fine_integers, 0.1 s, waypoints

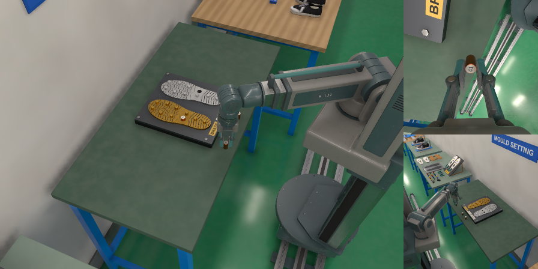R 381 360 931, 0 0 -100, -85 -53 0, 17. Base. Camera -13 1063 2009, 36 -50 -79, -82 -58 -1
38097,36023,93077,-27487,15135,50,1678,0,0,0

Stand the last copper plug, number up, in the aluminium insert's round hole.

43066,32336,95714,-27532,15085,22,0,-6,28,-4
